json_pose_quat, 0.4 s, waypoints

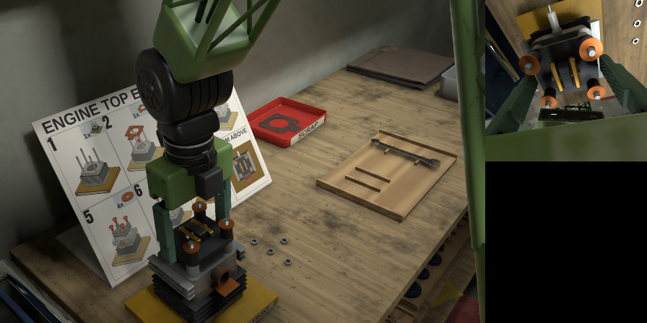R 566 115 154, 0 0 -100, 33 -94 0, 93. Base. Camera 66 285 614, 76 -37 -54, -44 -90 -1
{"arm": {"position": [0.566, 0.115, 0.154], "rotation": [0.000, 0.986, 0.169, 0.000], "gripper": 0.093}, "base": [0.000, 0.000, 0.000]}

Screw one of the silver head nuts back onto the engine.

{"arm": {"position": [0.567, 0.115, 0.190]}}
